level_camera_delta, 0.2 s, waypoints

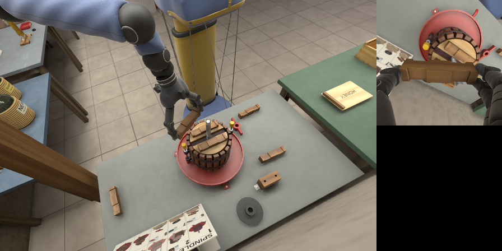R -69 541 394, 21 97 -15, 58 0 81, 134, tips 0 -79 178, 15 77 178, -15 77 179. Base. Camera 1631, -9 82 56, 99 11 0

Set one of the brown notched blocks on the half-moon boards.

R547482509501471500485t500523503i500480502m500481503
